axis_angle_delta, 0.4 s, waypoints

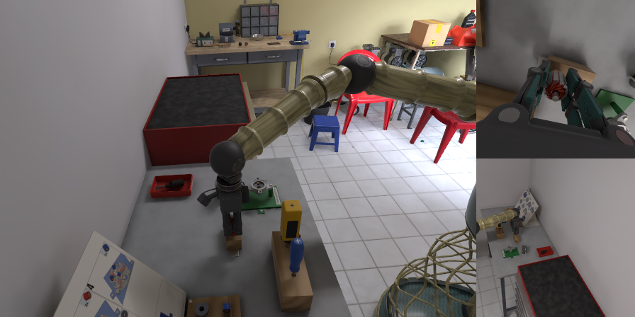R 882 185 90, 0 0 -100, 29 -96 0, 30. Camera 729 699 695, 20 -79 -57, -98 -22 -4

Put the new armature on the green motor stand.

position: -0.1 0.1 0.6; gripper: 0.1
